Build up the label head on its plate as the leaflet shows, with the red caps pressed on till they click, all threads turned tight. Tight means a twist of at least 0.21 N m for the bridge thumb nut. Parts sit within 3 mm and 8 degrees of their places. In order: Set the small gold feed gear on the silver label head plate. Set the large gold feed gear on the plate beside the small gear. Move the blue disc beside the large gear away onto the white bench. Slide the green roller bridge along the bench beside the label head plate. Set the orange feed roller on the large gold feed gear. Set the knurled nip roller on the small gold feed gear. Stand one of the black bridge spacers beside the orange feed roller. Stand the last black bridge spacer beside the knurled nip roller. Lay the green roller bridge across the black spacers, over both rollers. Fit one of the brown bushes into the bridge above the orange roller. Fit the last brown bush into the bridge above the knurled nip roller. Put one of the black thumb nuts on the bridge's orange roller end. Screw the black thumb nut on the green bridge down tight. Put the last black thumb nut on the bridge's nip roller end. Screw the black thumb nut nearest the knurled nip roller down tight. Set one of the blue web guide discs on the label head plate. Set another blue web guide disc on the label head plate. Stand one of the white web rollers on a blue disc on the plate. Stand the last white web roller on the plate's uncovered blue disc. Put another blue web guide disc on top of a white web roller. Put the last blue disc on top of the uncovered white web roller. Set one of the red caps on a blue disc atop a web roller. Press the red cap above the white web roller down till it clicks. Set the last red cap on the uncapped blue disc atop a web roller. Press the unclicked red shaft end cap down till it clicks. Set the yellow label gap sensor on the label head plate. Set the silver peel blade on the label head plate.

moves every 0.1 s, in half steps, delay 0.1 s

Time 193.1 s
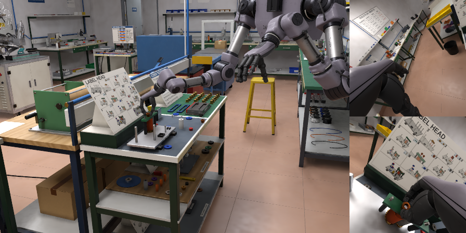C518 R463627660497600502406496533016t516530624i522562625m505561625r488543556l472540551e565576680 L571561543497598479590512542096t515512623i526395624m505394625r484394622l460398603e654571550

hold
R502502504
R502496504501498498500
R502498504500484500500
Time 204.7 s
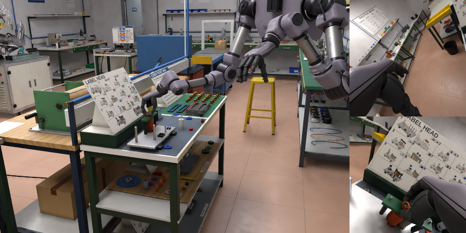C518 R463628660488599494406491534016t515531624i522563625m505560625r488543556l472540551e568579683 L572561543497598479590512542096t515512623i526395624m505394625r484394622l460398603e654571550

hold
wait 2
R497504498498498499500
R498506499t503515496i500492498m500496498
R499504497t501505499i500497500m500498500
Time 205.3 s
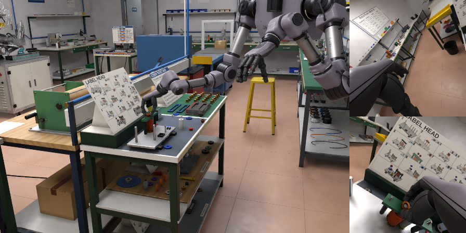C518 R463628660489599493406492533016t515531624i522563625m505560625r488543556l472540551e568579684 L572561543497598479590512542096t515512623i526395624m505394625r484394622l460398603e654571550

Rt500500499i500501500m500501500
Rt500499500
Ri500501500m500501500
Rt501500500i500501500m500501500
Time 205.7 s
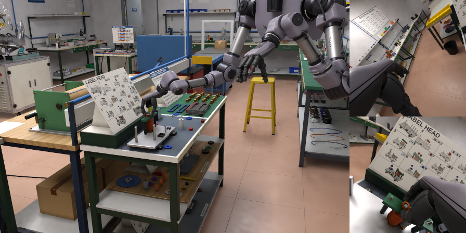C518 R463628660489599493406492532019t514528624i522564626m505561625r488543556l472540551e568579684 L571561543497598479590512542096t515512623i526395624m505394625r484394622l460398603e654571550

Rt501498500i500503500m500504500
R500502500t501494500i501506500m500510500r500499503l500499502
Rt500494500m500511500r500498506l501498505
Rt500497500m500510501r500497507l501498506
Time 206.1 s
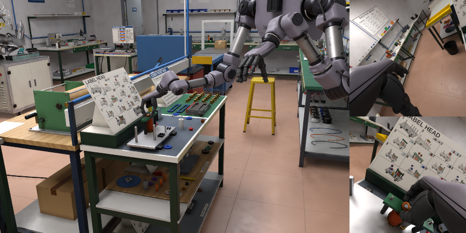C518 R463628660489599493406492532023t515527624i522566626m505563625r488543556l472540551e568579684 L571561543497598479590512542096t515512623i526395624m505394625r484394622l460398603e654571550

Rm500502500r500498506l500499505
Rt500501500m500498500r500499504l500500504
Rr500500503l500500502
hold
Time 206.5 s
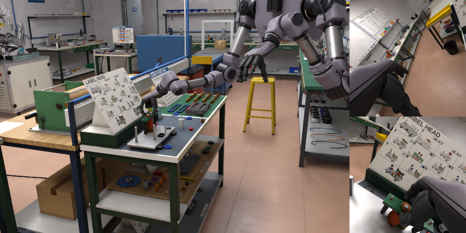C518 R463628660489599493406492533034t515523624i523570626m505572625r489540564l473538558e568579684 L571561543497598479590512542096t515512623i526395624m505394625r484394622l460398603e654571550

hold
R507484504t500497500i500503499m500503500l500500501
R518468513
R542468531501500498500
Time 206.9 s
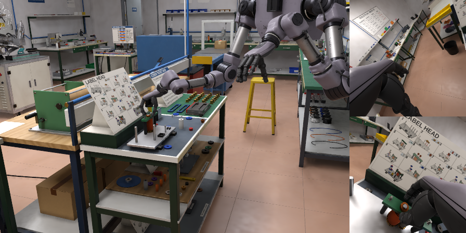C518 R464626661489599493406492533035t515522624i523572625m505572625r489540566l473538559e569579684 L571561543497598479590512542096t515512623i526395624m505394625r484394622l460398603e654571550

R565480547i500501500
R580492557504500498500
R583502559504500498500
R583508559
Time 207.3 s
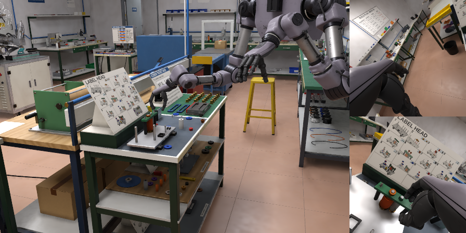C518 R478622671490599494406492532038t515520624i523573625m505573625r489540566l473538560e580582694 L572561543497598479590512542096t515512623i526395624m505394625r484394622l460398603e654571549

R582512561502500497500
R583516559503500495500
R583518559
R583520559504500498500
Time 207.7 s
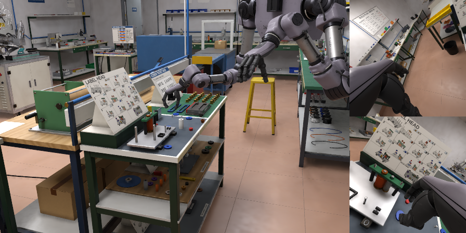C518 R493624682492600496406493532038t515520624i523573625m505573625r489540566l473538560e596583709 L571561543497598479590512542096t515512623i526395624m505394625r484394622l460398603e654571549

R584522562
R580524557502500497500
R580526557502500497500
R581530560504502498500
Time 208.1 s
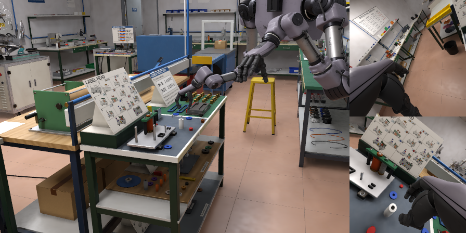C518 R513630695493600498406494532038t515520624i523573625m505573625r489540566l473538560e611577724 L571561543497598479590512542096t515512623i526395624m505394625r484394622l460398603e654571549

R582534561
R580538557502500497500
R575540554
R564542545501500498500
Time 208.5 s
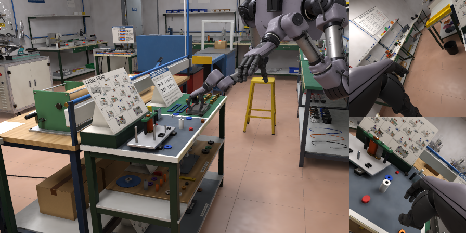C518 R530637708495600500406495533038t515520624i523573625m505573625r489540566l473538560e624568735 L572561543497598479590512542096t515512623i526395624m505394625r484394622l460398603e654571549

R551540536503500499500
R531534522
R514526511
R505516503
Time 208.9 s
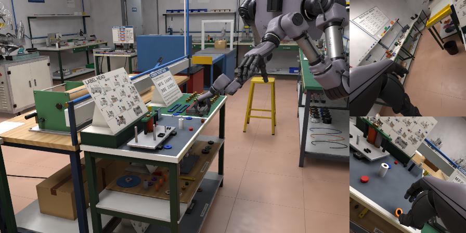C518 R539644714495600501406495533038t515520624i523573625m505573625r489540566l473538560e631562739 L572561543497598479590512542096t515512623i526395624m505394625r484394622l460398603e654571550

R502508501
R502504501
hold
hold
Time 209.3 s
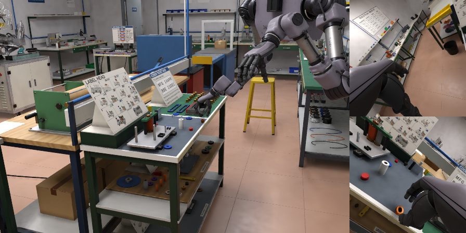C518 R540646715495600501406495533038t515520624i523573625m505573625r489540566l473538560e631563738 L571561543497598479590512542096t515512623i526395624m505394625r484394622l460398603e654571550

hold
R500520500
R500538500501500498500
R501542498
R503532499
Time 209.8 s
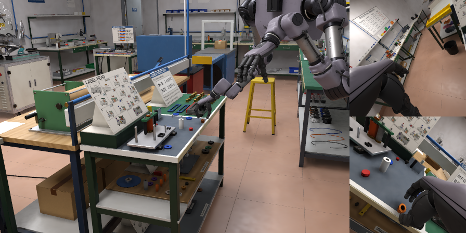C518 R540651715496600502406496533038t515520624i523573625m505573625r489540566l473538560e630564737 L572561543497598479590512542096t515512623i526395624m505394625r484394622l460398603e654571550

hold
R500504500
hold
R500500500t500503500i500498500m500497500
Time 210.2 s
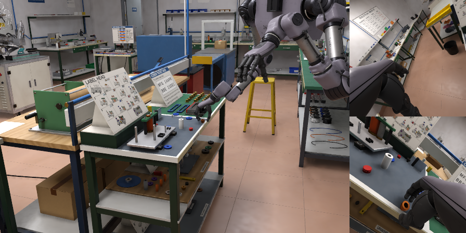C518 R540654714496600502406496533038t515520624i523573625m505573625r489540566l473538560e630566734 L571561543497598479590512542096t515512623i526395624m505394625r484394622l460398603e654571550

Rt500507500i499494500m500494500
Rt500510500i499491500m500491500
Rt500511500i499489500m500489500
Rt500502500i500499500m500499500l500500499
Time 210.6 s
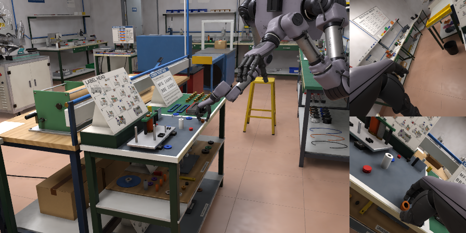C518 R540654714496600502406496533024t515528624i522566625m505566625r489540566l473538560e630566734 L571561543497598479590512542096t515512623i526395624m505394625r484394622l460398603e654571550

Rt501509498i500496499m500496499r500500498l500500498
Rt502517494i499493497m500494497r500500497l500500497
Rt502520493i499490497m500491496
Rt502517494r500500497l500500498
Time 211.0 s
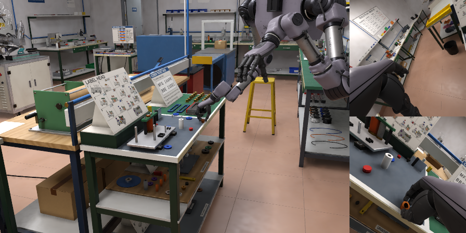C518 R540654714496600502406496533017t515532624i522565625m505563625r489540563l473538557e630566735 L571561543497598479590512542096t515512623i526395624m505394625r484394622l460398603e654571550

Rt501517494i499488497m500490496r500500497l500500498
Rm500491497l500500498
Rr500500497l500500498
hold
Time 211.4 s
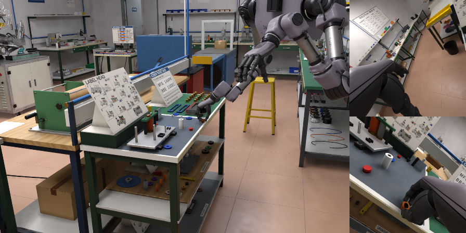C518 R540654714496600502406496533016t515532624i522564625m505563624r489540560l473538555e630566735 L571561543497598479590512542096t515512623i526395624m505394625r484394622l460398603e654571550

R500490500t503518494r500501497l500501498
R498472499
R489448495
R472426485r500501499l500501498
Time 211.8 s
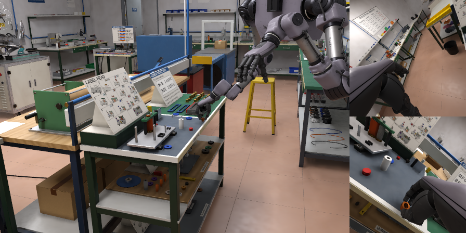C518 R540650714496600502406496533016t515532624i522564625m505562625r488541557l473539553e630565736 L571561543497598479590512542096t515512623i526395624m505394625r484394622l460398603e654571550

R451420472
R434426462
R421434453t502518494r500501499l500501499
R414444449
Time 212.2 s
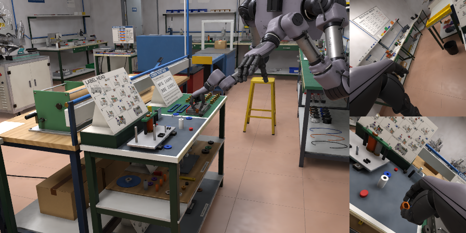C518 R531636709496600501406496533016t515532624i522564625m505562625r488542556l472540551e626566738 L572561543497598479590512542096t515512623i526395624m505394625r484394622l460398603e654571550

R412456448
R409460446
R407464445
R409470446
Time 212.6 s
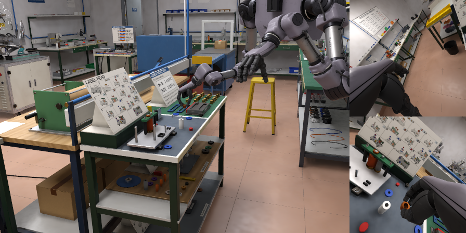C518 R510625697496600501406496532016t515532624i522564625m505562625r488543556l472540551e610575728 L571561543497598479590512542096t515512623i526395624m505394625r484394622l460398603e654571550

R406472444
R406476444
R404478443
R404482443
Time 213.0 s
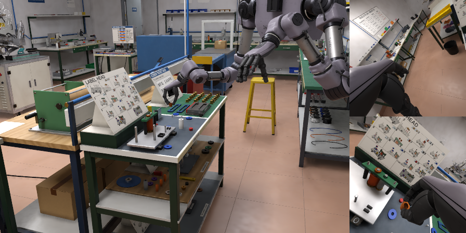C518 R490620685497600502406496533016t515532624i522564625m505562625r488543556l472540551e592581713 L572561543497598479590512542096t515512623i526395624m505394625r484394622l460398603e654571550

R412486448
R423490454
R440494465
R459498475
